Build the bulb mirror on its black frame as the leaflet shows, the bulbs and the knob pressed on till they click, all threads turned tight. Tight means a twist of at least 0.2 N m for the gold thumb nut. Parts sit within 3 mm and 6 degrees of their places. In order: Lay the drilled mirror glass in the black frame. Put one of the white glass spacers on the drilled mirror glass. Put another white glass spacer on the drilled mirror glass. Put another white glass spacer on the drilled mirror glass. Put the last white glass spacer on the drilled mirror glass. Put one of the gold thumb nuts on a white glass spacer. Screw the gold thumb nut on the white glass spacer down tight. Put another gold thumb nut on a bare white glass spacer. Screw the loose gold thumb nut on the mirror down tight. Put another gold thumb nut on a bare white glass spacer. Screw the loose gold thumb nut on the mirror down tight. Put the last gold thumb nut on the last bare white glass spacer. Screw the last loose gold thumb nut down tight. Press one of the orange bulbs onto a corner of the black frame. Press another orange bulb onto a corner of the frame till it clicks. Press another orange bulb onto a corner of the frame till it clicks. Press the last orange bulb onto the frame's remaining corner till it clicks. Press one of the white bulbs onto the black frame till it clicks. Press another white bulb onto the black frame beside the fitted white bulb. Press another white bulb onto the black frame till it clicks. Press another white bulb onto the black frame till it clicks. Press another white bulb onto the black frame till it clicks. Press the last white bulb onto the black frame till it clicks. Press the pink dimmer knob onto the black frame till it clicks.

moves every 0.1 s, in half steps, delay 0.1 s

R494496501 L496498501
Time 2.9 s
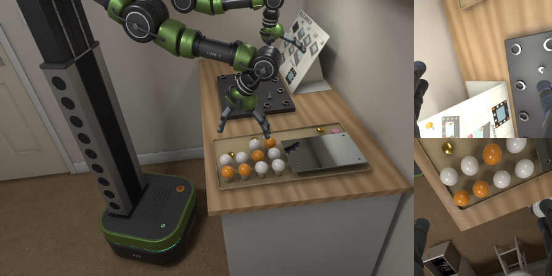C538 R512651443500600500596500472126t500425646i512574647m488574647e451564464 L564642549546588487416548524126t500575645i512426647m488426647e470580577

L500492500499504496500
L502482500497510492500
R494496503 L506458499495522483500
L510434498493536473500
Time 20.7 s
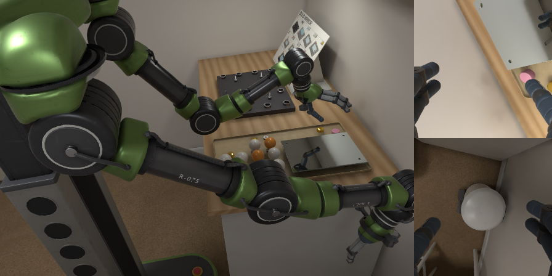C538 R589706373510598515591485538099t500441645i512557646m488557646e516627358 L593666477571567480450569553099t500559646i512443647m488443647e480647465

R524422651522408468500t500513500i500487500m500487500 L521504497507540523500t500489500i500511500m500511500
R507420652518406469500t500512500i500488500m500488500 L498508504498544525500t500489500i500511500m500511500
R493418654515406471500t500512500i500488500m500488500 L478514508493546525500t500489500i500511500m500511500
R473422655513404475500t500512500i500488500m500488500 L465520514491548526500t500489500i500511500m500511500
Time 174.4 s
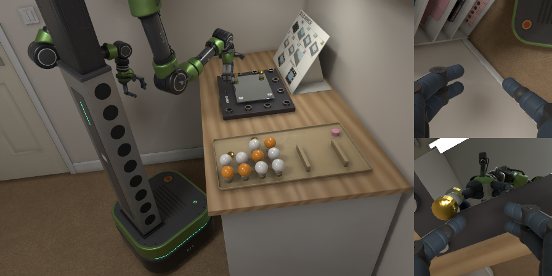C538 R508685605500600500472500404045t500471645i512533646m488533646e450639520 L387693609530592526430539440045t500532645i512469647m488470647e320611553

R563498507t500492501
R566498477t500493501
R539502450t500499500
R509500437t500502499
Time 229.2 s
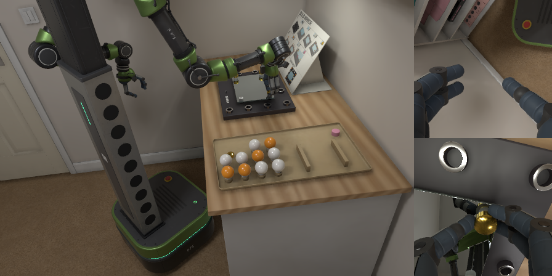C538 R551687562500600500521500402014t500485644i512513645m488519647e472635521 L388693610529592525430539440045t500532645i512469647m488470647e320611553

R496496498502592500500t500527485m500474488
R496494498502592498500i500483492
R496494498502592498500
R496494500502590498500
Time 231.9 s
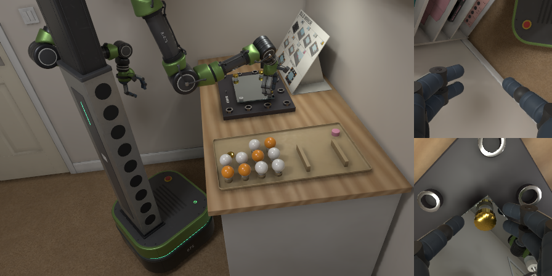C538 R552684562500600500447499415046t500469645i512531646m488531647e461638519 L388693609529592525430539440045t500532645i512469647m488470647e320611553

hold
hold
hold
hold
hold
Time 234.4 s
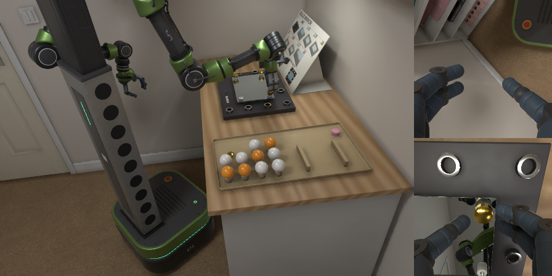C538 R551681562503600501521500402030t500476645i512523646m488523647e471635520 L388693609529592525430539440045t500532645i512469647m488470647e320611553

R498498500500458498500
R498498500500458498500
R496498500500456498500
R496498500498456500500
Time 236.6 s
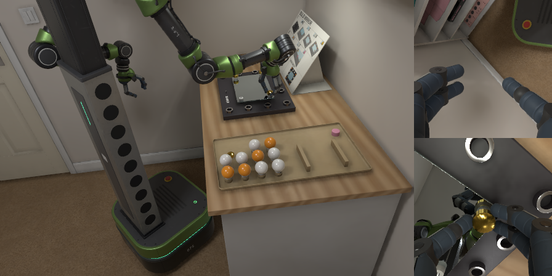C538 R551687562500600500569500427020t500480646i512517647m488518647e480632524 L388693610529592525430539440045t500532645i512469647m488470647e320611553

R498498500500524500500t500514495i500493497m500491497
R498500500500534500500t500525489i500484493m500482493
R498498500500540500500t500532483i500477489m500475488
R500496500502530500500t500525488i500482492m500480491
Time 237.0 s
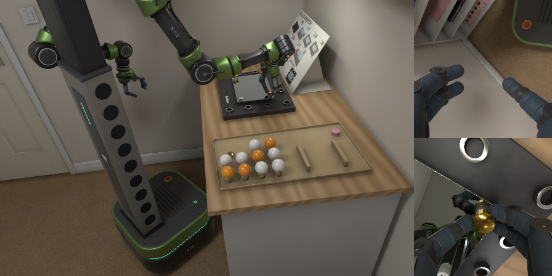C538 R551687562500600500561500421016t500482645i512515646m488516647e479632523 L388693610529592525430539440045t500532645i512469647m488470647e320611553

Rt500523489i500484493m500481492
R500494500502508500500t500526487i500482492m500479491
Rt500529485i500480491m500477490
hold
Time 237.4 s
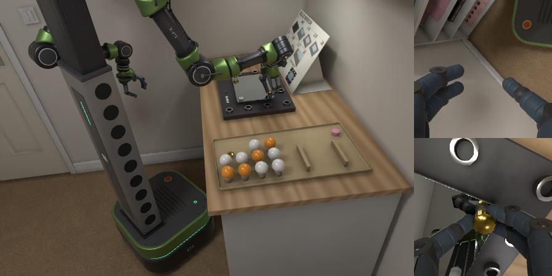C538 R551688562500600500551500414015t500483645i512514645m488516646e477633522 L388693610529592525430539440045t500532645i512469647m488470647e320611553

hold
R500494498500518500500
R500494498500532500500
R500494498500544500500
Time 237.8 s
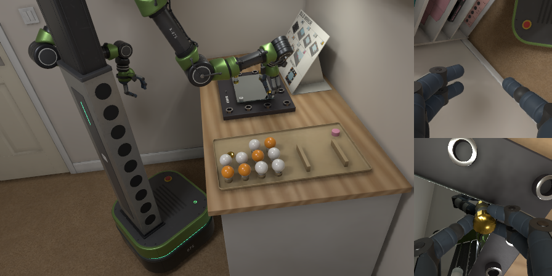C538 R551687562500600500545500411015t500483645i512513645m488516646e476633522 L388693610529592525430539440045t500532645i512469647m488470647e320611553

R500496498502550500500
R500496498502552500500
R498496498502550500500
R498496498500538500500
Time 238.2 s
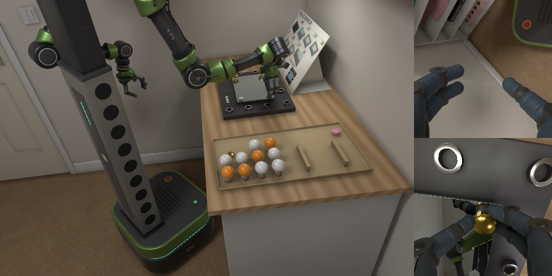C538 R551687562500600500521500402015t500483645i512512645m488517647e472635521 L388693610529592525430539440045t500532645i512469647m488470647e320611553

Rm500475488
Rt500528485i500484493
hold
hold
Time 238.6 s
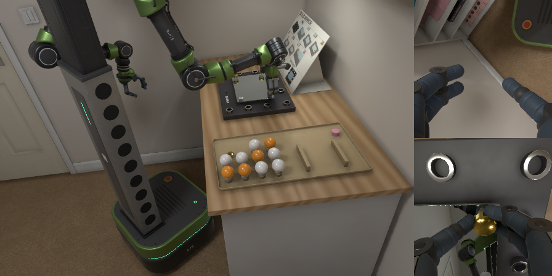C538 R552687562500600500511500401013t500483644i512510645m488517647e471635520 L388693610529592525430539440045t500532645i512469647m488470647e320611553

hold
R498498498
hold
Rm500473487
hold
R498498500
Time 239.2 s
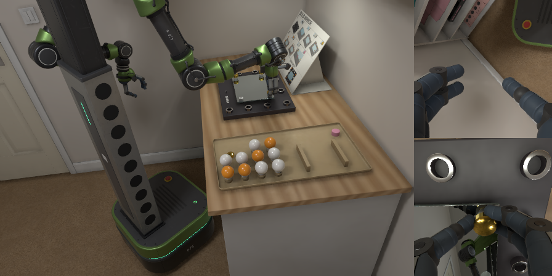C538 R552688562500600500511500401013t500483644i512510645m488517646e471635520 L388693610529592525430539440045t500532645i512469647m488470647e320611553

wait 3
Rt500520491i500490496m500480492
Rt500506498i500497499m500494498
Rt500499500i500501500m500501500
Rt500498500i500502500m500502500
Rt500497500i500503500m500503500
Rt500496500i500505500m500504500
Rt500491500i500514500m500507499
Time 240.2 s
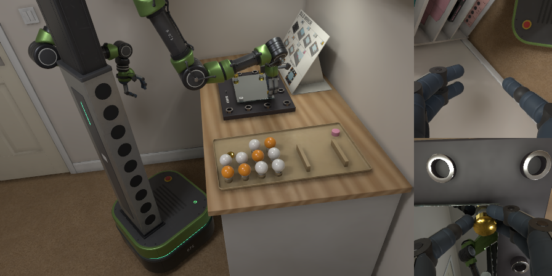C538 R552687562500600500511500401021t500480645i512514646m488521647e471635520 L388693609529592525430539440045t500532645i512469647m488470647e320611553

Rt500493501i500516501m500505500
Ri500512501
Ri500504500
R498492498
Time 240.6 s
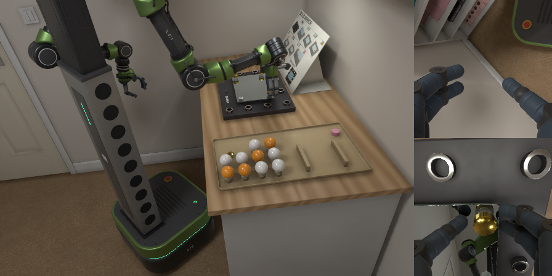C538 R551687562500600500511500401037t500473646i512528646m488526647e471635520 L388693609529592525430539440045t500532645i512469647m488470647e320611553

R495470492500502500500t500509498i500493499m500493499
R492450479500506500500t500503500i500497501m500497500
R490450447500514500500t500510497i500494499m500492498
R486464411500526500500t500518493i500486496m500485495
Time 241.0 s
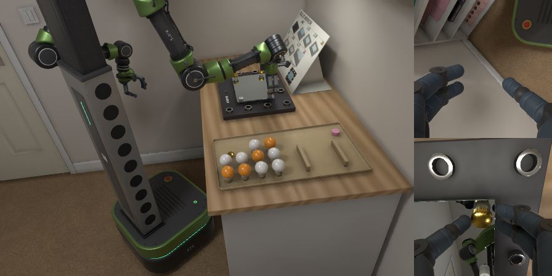C538 R551683560500600500509500400029t500477645i512524646m488523646e470635520 L388693610529592525430539440045t500532645i512469647m488470647e320611553

R482480373500536500500t500498500i500500501m500501500
R477490346500546500500t500492503i500503502
R468496330500552500500
R457498328498554500500
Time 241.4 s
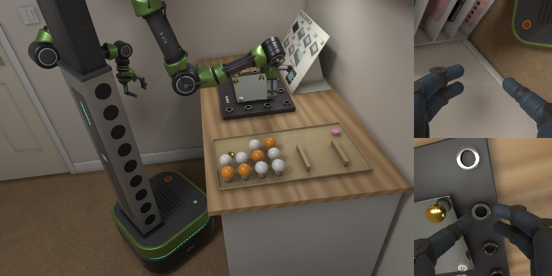C538 R548680537500600501486501401027t500477645i512522647m488521646e461638514 L388693609529592525430539440045t500532645i512469647m488470647e320611553

R446498329498556500500i500501500
R434498334498558500500
R421500340498560500500
R409500345498560500500
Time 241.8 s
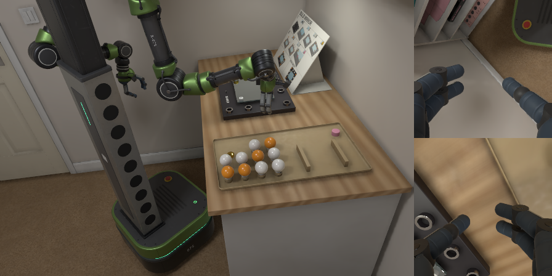C538 R540679514500600501460501408030t500476646i512523647m488523646e451639512 L388693609529592526430539440045t500532645i512469647m488470647e320611553

R396500354498562500500
R385500363498564500500
R370500375498568500500
R363504388496568502500
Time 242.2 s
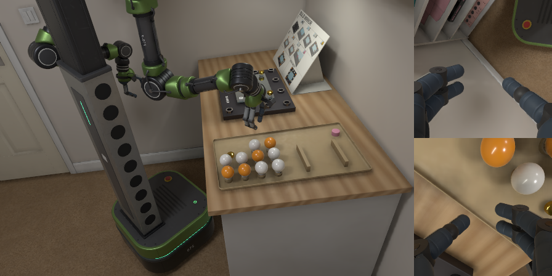C538 R522679489501600501429502430030t500476646i512523647m488523646e435639518 L388693609530592526430539440045t500532645i512469647m488470647e320611553

R367516406496564502500
R383534426496554502500
R416552451498538502500
R449560471498524502500
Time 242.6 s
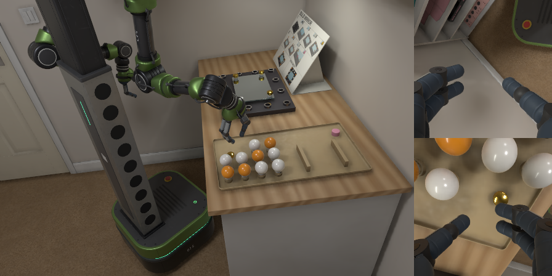C538 R505682476501600501412501453030t500476646i512523647m488523646e429637527 L388693609530592526430539440045t500532645i512469647m488470647e320611553

R474548487
hold
R496512498
hold
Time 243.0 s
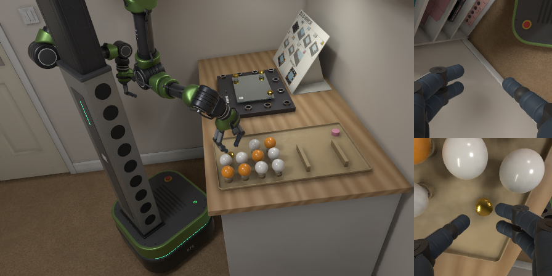C538 R500689474500600501408500460030t500476646i512523647m488523646e428636532 L388693609530592526430539440045t500532645i512469647m488470647e320611553

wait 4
R502500500
hold
hold
hold
R502522502
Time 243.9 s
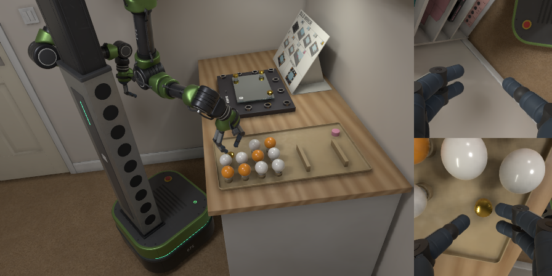C538 R500690474500600500408500460030t500476646i512523647m488523646e428636532 L388693609530592526430539440045t500532645i512469647m488470647e320611553

R504540502
R504552502
R502548502
R500534500
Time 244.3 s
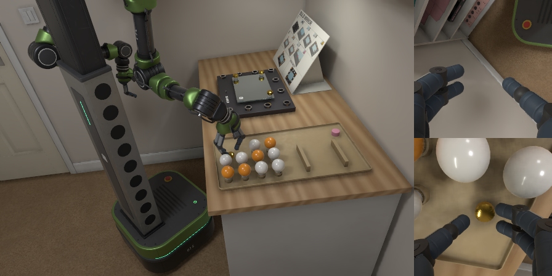C538 R501695474500600500408500460030t500476646i512523647m488523646e428636531 L388693609530592526430539440045t500532645i512469647m488470647e320611553

hold
hold
Rt500505500i500495500m500497501
Rt500506500i500494500m500496501
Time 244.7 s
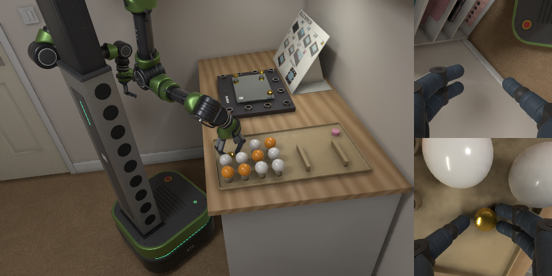C538 R501698474500600500408500460030t500476646i512523647m488523646e428636531 L388693609530592526430539440045t500532645i512469647m488470647e320611553

Rt500506500m500495500
Rt500506500i500494500m500494500
Rt500501500i500499500m500494500
Rt500505498i500497499m500497499
